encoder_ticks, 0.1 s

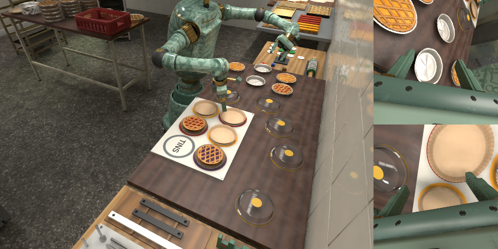R joints 138 92 -123 102 -111 100 -46, 434 -490 80, 14 20 -97, 43 -89 -12, 110. L joints 98 36 -91 69 -62 86 -62, 578 100 114, -21 -80 -57, -78 -22 59, 79. Torso joints 244. Base. Camera 715 -1460 790, -34 67 -66, 89 45 0
3616,3092,650,3203,786,3180,1525,110,3167,2454,1012,2834,1348,3021,1348,79,244,0,0,2048

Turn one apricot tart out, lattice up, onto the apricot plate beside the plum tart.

3591,3034,644,3230,890,3074,1545,110,3225,2402,955,2802,1272,3012,1253,79,244,0,0,2048
